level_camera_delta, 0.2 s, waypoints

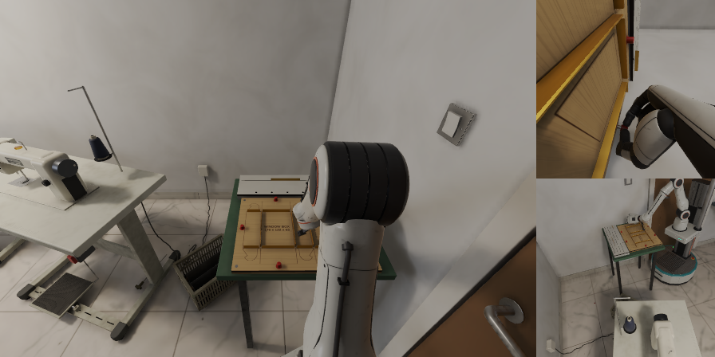R 358 635 578, 82 55 -17, 25 -8 96, 0, tips 24 51 155, 27 79 156, 9 64 89, -14 61 80, -31 60 73. Base. Head -23 36. Camera 1473, 0 59 81, 100 0 0

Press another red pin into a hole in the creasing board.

R500499500501500501501t501506498i501493496m500500501r500500500l501500500 B500500500
